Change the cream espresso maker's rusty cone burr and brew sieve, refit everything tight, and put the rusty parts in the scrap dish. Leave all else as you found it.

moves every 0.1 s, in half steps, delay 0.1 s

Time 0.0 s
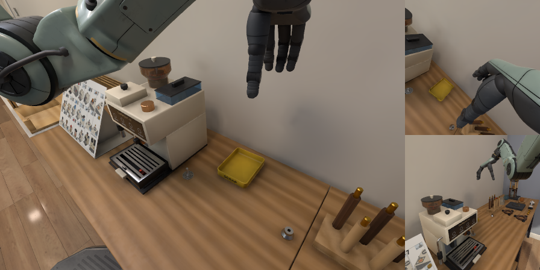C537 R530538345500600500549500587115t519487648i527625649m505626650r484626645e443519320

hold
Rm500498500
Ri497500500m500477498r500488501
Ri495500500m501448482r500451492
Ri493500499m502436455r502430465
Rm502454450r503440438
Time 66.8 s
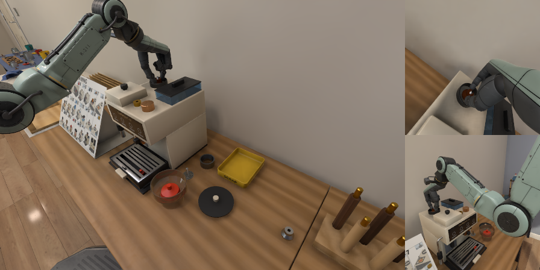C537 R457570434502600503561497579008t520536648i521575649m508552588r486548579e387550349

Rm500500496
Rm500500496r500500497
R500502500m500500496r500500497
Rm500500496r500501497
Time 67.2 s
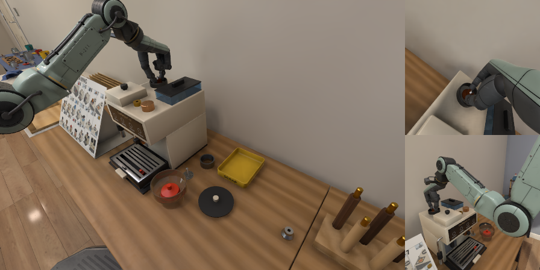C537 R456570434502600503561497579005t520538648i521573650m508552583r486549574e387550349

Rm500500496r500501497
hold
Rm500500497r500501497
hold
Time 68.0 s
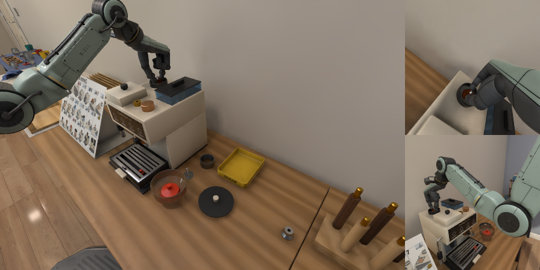C537 R456569434502600502561497579006t520538649i521573650m508553576r486551567e387550349

R500450500
R503440500
R509434495500502500500
R519432489
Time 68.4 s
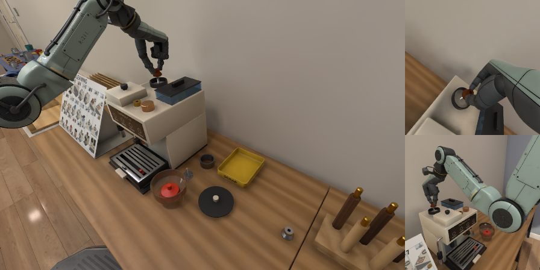C537 R457558434503600503561496579006t520539649i521573650m508553576r486551567e390548352

R540442476498504501500
R560456465498506501500
R577474455500506500500
R589490448500506500500
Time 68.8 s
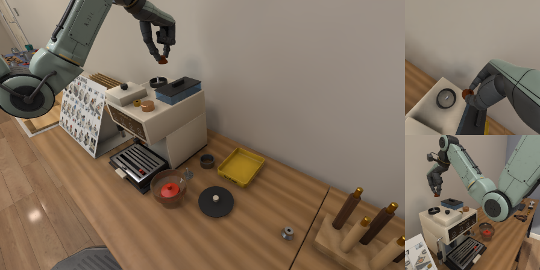C537 R467547428502600502564497577006t520539649i521574650m508553576r486551567e398545356

R591504444500508500500
R592516445500510500500
R591526446500510500500
R587530447500510497500
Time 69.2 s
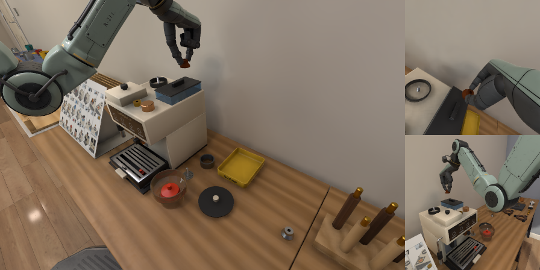C537 R488549416501600502569497573006t520539649i521574650m508553576r486551567e408542353

R587536447500510497500
R585542449499510498500
R584546450499512498500
R580552453500512497500
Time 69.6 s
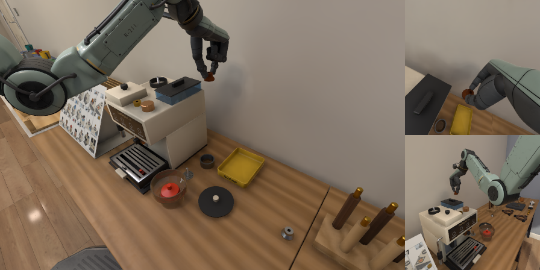C537 R507557405502600502574498567006t520539649i521574650m508553576r486551567e415539348

R577558455500510497500
R575564455500508497500
R570568459500508497500
R564576464500508497500
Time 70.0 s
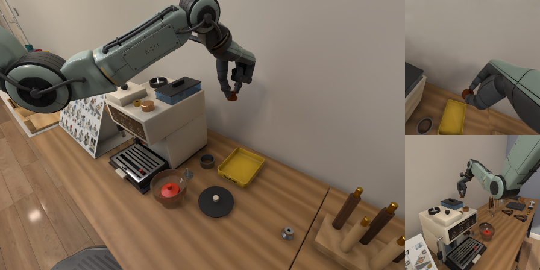C537 R524571394502600502578497562006t520539649i521574650m508553576r486551567e422535345

R555582469500508497500
R540584476500506497500
R524570488500504497500
R509552495
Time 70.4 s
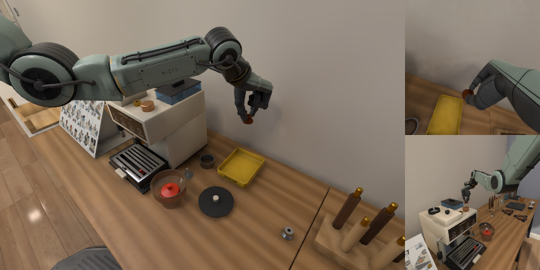C537 R535588388502600502581497558006t520539649i521574650m508553576r486551567e429531343

R503526500
hold
hold
hold
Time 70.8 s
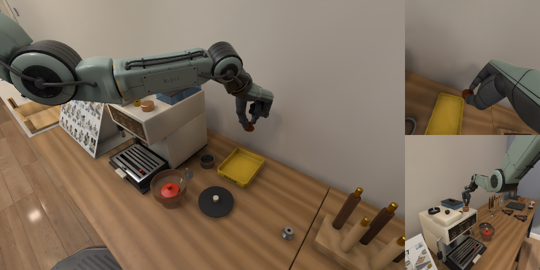C537 R536593388503600502582497558006t520539649i521574650m508553576r486551567e430530343

hold
R500508500e498508501
R500520500e498522501
R497534500e498536501
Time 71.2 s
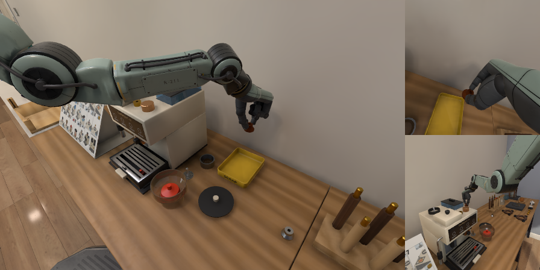C537 R536595388503600502582496558006t520539649i521574650m508553576r486551567e430531343

R498544501e498540501
R500550500e501540502
R500546500e501540502
R500540500e500540500
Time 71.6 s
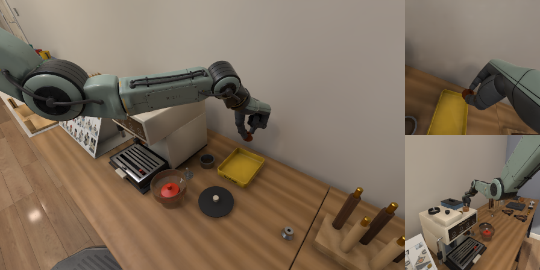C537 R536605388503600502582497558006t520539649i521574650m508553576r486551567e430539343

R500538500e500540500
R500538500e500542500
R500540500e498542501
R500540500e498542501
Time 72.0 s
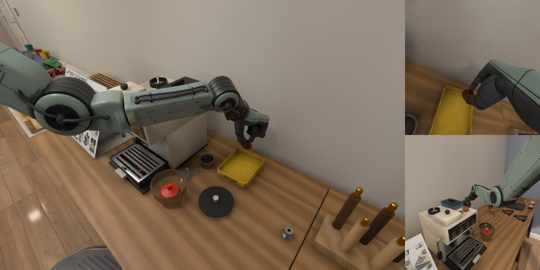C537 R536613388503600502582496558006t520539649i521574650m508553576r486551567e430548343

R500538500e498542501
R500538500e498542501
R500532500e497542500
R500520500e497534500
